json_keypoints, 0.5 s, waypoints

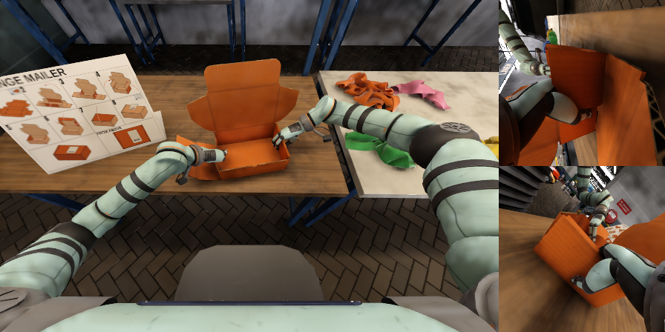R 533 -117 828, -6 27 -96, -20 94 28, 4, tips 13 31 103, 17 47 103, 3 47 103. L 498 113 831, 66 3 -75, -5 100 0, 0, tips 13 -32 104, 18 -42 106, 3 -41 104. Base. Head 0 50. Camera 142 0 1337, 52 0 -86, 0 -100 0
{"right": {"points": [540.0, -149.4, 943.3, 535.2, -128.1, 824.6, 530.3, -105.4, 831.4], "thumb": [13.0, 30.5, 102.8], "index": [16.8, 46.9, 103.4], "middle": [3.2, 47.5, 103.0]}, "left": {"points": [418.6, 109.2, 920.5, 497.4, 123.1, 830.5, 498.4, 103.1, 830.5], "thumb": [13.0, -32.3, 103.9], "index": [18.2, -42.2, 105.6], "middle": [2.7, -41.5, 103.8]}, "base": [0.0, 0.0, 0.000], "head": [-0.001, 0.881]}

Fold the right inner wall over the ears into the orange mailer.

{"right": {"points": [540.0, -153.0, 943.8, 534.2, -125.7, 826.6, 530.1, -107.2, 832.9], "thumb": [12.1, 36.0, 102.5], "index": [17.8, 46.5, 103.7], "middle": [3.2, 48.6, 103.1]}, "left": {"points": [418.9, 110.0, 917.4, 497.8, 127.2, 827.6, 499.0, 100.0, 827.6], "thumb": [13.1, -26.7, 104.3], "index": [18.0, -49.0, 105.8], "middle": [3.0, -47.9, 104.1]}, "base": [0.1, 0.0, 0.000]}
